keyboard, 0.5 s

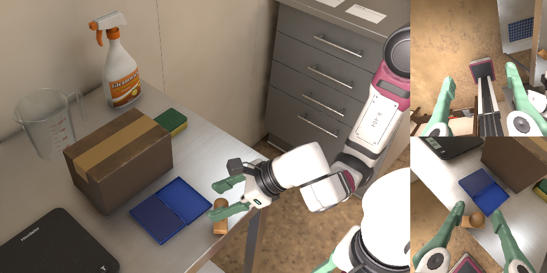R 26 713 527, -72 68 11, 15 0 99, 56. L 192 548 239, 0 100 0, -73 0 68, 100. Camera 793, 0 71 71, 100 0 0

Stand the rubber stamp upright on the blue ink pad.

R> d2 f17 s1 x36
